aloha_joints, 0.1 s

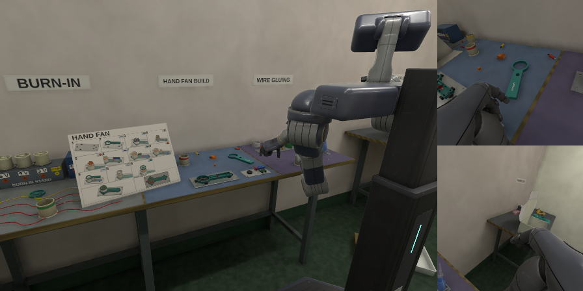R joints 96 74 -44 128 44 -105 75, 355 -492 333, 50 -14 -85, 26 -91 31, 96, tips 15 -12 123, 21 106 124, 4 106 125, -13 107 122, -28 104 102. L joints -61 36 32 87 -52 -85 79, 538 -12 72, 33 -25 -91, -61 -79 0, 56, tips 15 2 125, 15 -95 126, 6 -44 74, -10 -40 66, -22 -39 59. Torso joints 536. Base. Camera -427 741 533, 86 -39 -32, -41 -91 1
[-1.072, 0.630, 0.566, 1.515, -0.903, -1.484, 1.385, 0.59, 0.015, 0.002, 0.125, 0.015, -0.095, 0.126, 0.006, -0.044, 0.074, -0.010, -0.040, 0.066, -0.022, -0.039, 0.059, 1.683, 1.300, -0.771, 2.225, 0.770, -1.837, 1.311, 1.00, 0.015, -0.012, 0.123, 0.021, 0.106, 0.124, 0.004, 0.106, 0.125, -0.013, 0.107, 0.122, -0.028, 0.104, 0.102, 0.536, 0.000, 0.000, 0.000]

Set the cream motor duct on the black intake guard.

[-1.105, 0.696, 0.529, 1.452, -0.970, -1.534, 1.459, 0.59, 0.015, 0.002, 0.125, 0.015, -0.095, 0.125, 0.006, -0.044, 0.074, -0.010, -0.040, 0.066, -0.021, -0.039, 0.058, 1.683, 1.299, -0.771, 2.225, 0.770, -1.836, 1.310, 1.00, 0.015, -0.012, 0.123, 0.021, 0.106, 0.124, 0.004, 0.106, 0.125, -0.013, 0.107, 0.122, -0.028, 0.104, 0.102, 0.536, 0.000, 0.000, 0.000]
